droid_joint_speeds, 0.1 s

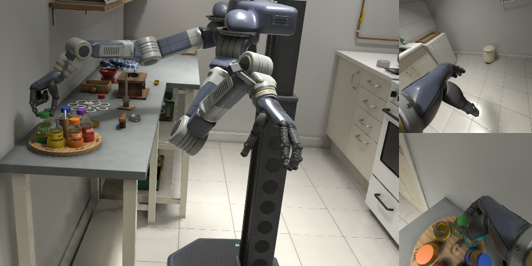R joints -17 77 -57 29 53 -52 35, 671 179 113, -8 33 -94, 97 24 0, 15, tips 15 26 124, 15 65 125, 6 45 62, -10 43 55, -22 42 50. L joints 51 43 49 119 -30 -93 13, 63 646 185, 24 34 -91, 64 -76 -12, 96, tips 15 12 123, 21 -106 124, 4 -106 125, -13 -107 122, -28 -104 102. Torso joints 589. Base. Camera 289 1512 546, -8 -94 -34, -100 6 7

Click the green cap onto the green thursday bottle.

[0.00, -0.04, 0.00, 0.00, -0.02, 0.03, 0.00, 1.00, -0.010, -0.075, 0.015, -0.010, 0.070, 0.015, 0.000, 0.000, 0.000, 0.000, 0.000, 0.000, 0.000, 0.000, 0.000, 0.00, 0.00, 0.00, 0.00, 0.00, 0.00, 0.00, 0.00, 0.000, 0.000, 0.000, 0.000, 0.000, 0.000, 0.000, 0.000, 0.000, 0.000, 0.000, 0.000, 0.000, 0.000, 0.000, 0.000, 0.000, 0.000, 0.00]
